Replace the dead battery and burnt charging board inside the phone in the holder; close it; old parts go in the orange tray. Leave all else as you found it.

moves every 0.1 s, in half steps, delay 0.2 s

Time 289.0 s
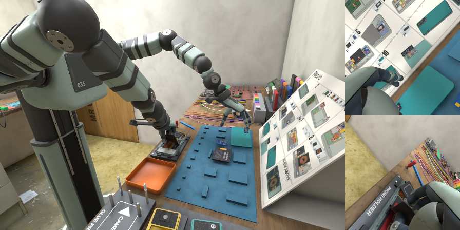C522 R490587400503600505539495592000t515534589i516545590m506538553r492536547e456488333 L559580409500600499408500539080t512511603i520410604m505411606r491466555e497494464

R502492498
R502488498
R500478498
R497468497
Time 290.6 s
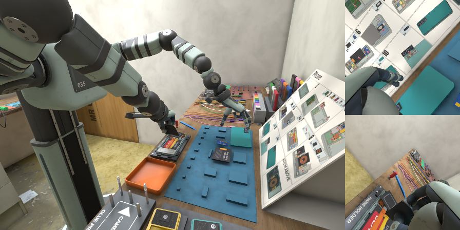C522 R490575398508598519538480590000t515534590i517544590m506538553r492536547e450484324 L559580409500600499408500539080t512511603i520410604m505411606r491466555e497494464

hold
hold
hold
Li499500500m500505500
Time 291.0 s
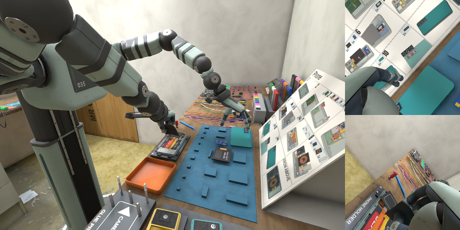C522 R490575399508598519538480590000t515534590i517544590m506538553r492536547e450484324 L559580409500600499408500539080t512511603i520410604m505411606r491466555e497494464

Rt502514491i502489493 Li496500500m499526495
Li494501500m499546478
Li494501500m500542463
Lm499525467
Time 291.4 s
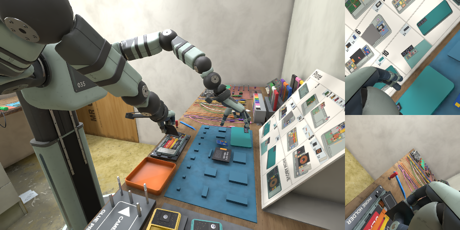C522 R490575399508598519538480590000t515534590i516544590m506538553r492536547e450484324 L559580409500600499408500539073t512511603i516411604m505439599r491466555e497494464

Lm500508482
Lm501501492
Lm501500495
R500498498502500500500 L494498499500502500500t500494501i500502500
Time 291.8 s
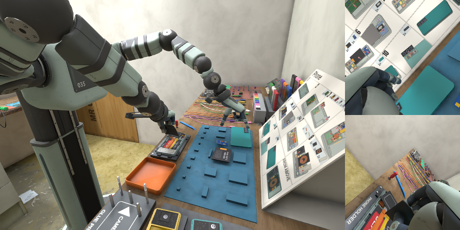C522 R490575399508598519538480590000t515534590i516544590m506538553r492536547e450484324 L559580409500600499408500539060t512511603i513411604m505463566r491466555e497494464

R508498488505502497500 L479498497500510500500t500491500i500505501
R518500473509508494500 L463498492500520498500t500489496i500507500
R533500456516514490500 L448498487500530498500t500489490i500509495e498496529
R542500443522516489500 L439498485498536498500t500489488i500510491
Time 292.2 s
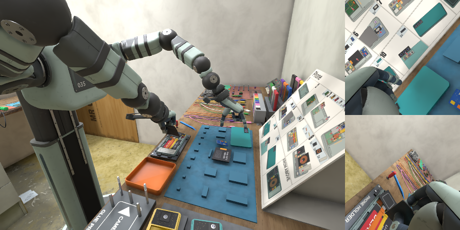C522 R493575396510597522540476588000t515534590i516544590m506538553r492536547e449486321 L555580408500600499411500546048t513501603i513417605m505463563r491466555e496493466

R546502434524518488500 L437498484498538498500i500509488
R550504431524520486500e473562455 L437500484498538498500t500496495i500503494
R551512429523520484500e472568459 L434500482498538498500t500498498i500504496
R553520426521520483500 L435500484498536500500t500499500i500501500
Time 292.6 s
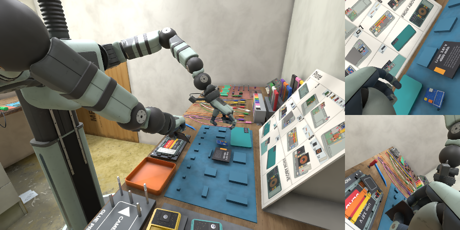C522 R503575383522591535548458577000t515534590i516544590m506538553r492536547e443496311 L543580404501600498427502568031t513490591i513429594m505463563r491466555e495491473

R555524426521518483500 L435498484498536500500t500495499i500506498m500500498r500500499
R553524428521518485500 L435500486498538498500t500499500i500501499m500500499r500500501
R542522443518514488500 L437500486498538498500t500498499i500501499r501500500
R528522459512512489500 L437500486498538498500t500502500m500500501r500500501
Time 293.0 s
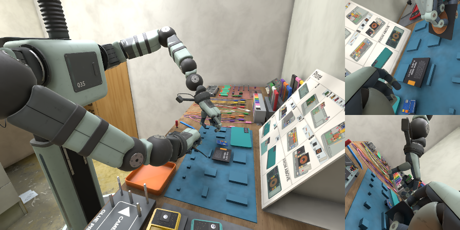C522 R516580368538581545552441562000t515534590i516544590m506538553r492536547e439511307 L529580401500600496448504585026t513487591i513433592m505463562r491466555e495490476

R511522475 L435500484498538498500
R499524486 L435500486498538498500
R494524493 L437498484498538500500
R493524495t502511493i502492494 L437500484498538500500e503504493
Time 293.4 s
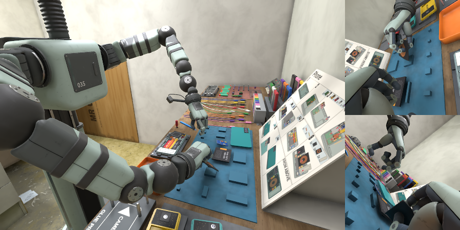C522 R519584361544577547552436556000t515534590i516544590m506538553r492536547e438519307 L516580397500600494473506596028t513489591i513433592m505463562r491466556e494489477

R496514499t501504498i501497498 L437500484498536498500e504508489
R498504502t500499500i500501500 L435500486498536498500
R501500504 L435500486498538498500
L435500486498538498500
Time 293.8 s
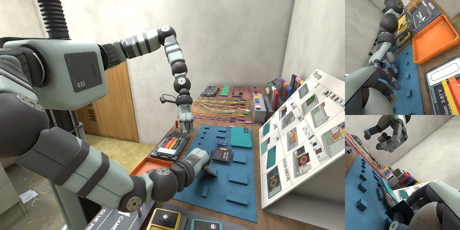C522 R519588361544577547552436556000t516533590i516545590m506538553r492536547e439522308 L503580393499600493500507600028t513489591i513433592m505463562r491466556e495489475

R498500502493500506500 L437502484498538500500
R498500502487500513500t500499500i500501500 L439502483498536500500
R498500502482500519500t500495500i499505500 L445512486498532498500
R496504501478500519500t499497499i499503500m500499503r500499502 L457522491500524498500
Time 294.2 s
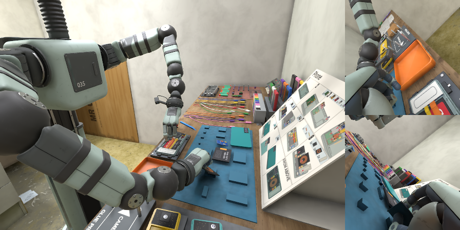C522 R519589361540581543555441559000t516532591i516546590m506538553r492536547e440519308 L490581390497600492528509596028t513489591i513433592m505463562r491466556e495488470

R493504497478500519500t499496500i499505501m500499504r500499504 L477532497500514500500
R490506494476500522500t499499500i499502501m500500505r500498505 L489532498
R490506494476500522500t499496500i499505501m500500505r500499504 L496522501
R490502494478500519500t500498500i500502501m500500505r500499504
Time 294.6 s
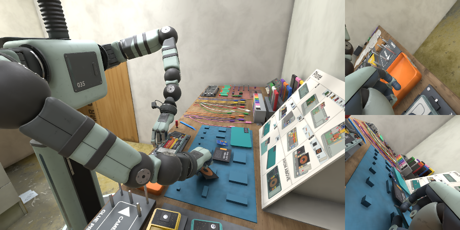C522 R518590360527592530562460567003t515528590i515551591m506537557r492535551e443509310 L484587388496600492539509592028t513489591i513433592m505463562r491466556e496492465

R488500492481500517500t500496500i500504500m500500502
R488496491486500511500t500498500i500501500m500500502e501478504
R490484490500500500500t499495500i499504500
R490472492512500489500t499493500i499507500
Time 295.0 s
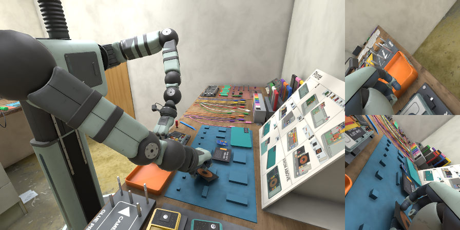C522 R515591358516597517566477571009t514524590i515555591m506537561r492534555e445502312 L484588388496600492539509592028t513489591i513433592m505463562r491466556e496493465

R490464492520500481500t499490500i499510500
R490460492524500478500t498490501i499510500
R490462492522500479500t498493500
R491468496519500483500t499497500
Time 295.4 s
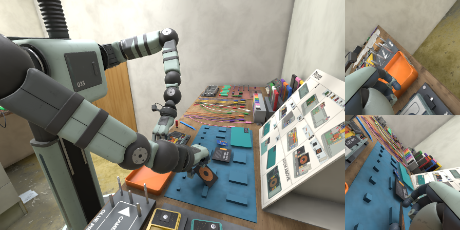C522 R514584356527592528563461568024t513514591i514565592m506537562r492534555e438503306 L484588388496600492539509592028t513489591i513433592m505463562r491466556e496493465

R494482499512500489500t501499500
hold
hold
hold
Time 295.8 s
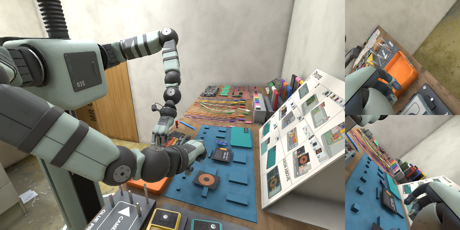C522 R513580355535587536559450563028t513511591i513568592m506537562r492534555e434506303 L484588388496600492539509592028t513489591i513433592m505463562r491466556e496493465

hold
R498498500
L498500502
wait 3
L498506502
L498514500
L496518499
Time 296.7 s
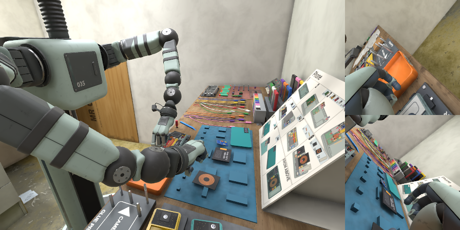C522 R513580355535587536559450563028t513511591i513568592m506537562r492534555e434506303 L484588388496600492539509592028t513489591i513433592m505463562r491466556e497493465

L496516499e503522497
L498512500
R498498502 L498506500
L495502497
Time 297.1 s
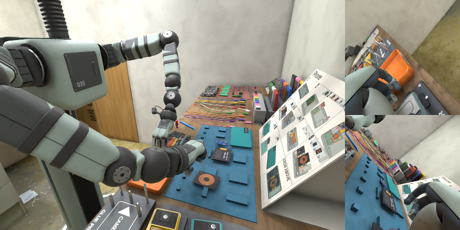C522 R513580355535587536559450563028t513511591i513568592m506537562r492534555e434506303 L484592388496600492539509592028t513489591i513433592m505463562r491466556e497497464

L494502493
L493502489
L491500488
L491500488t500498500
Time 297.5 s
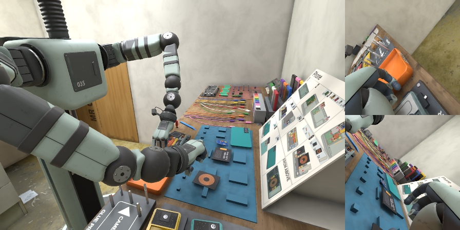C522 R513580355535587536559450564028t513511591i513568592m506537562r492534555e434506303 L484592388497600492539509592030t513490591i513433592m505463562r491466556e497497463

L491498490
L491496490t499496499
L492494492t499495499
L492492492t499494498
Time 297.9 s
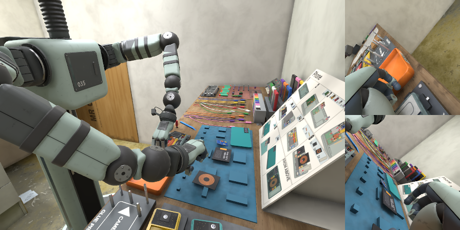C522 R513580356534587536559450564028t513511591i513568592m506537562r492534555e434506303 L483592387497600493539508592032t514492592i513433592m505463562r491466556e497496462

L492490492t499493498
hold
Lt499494497
hold
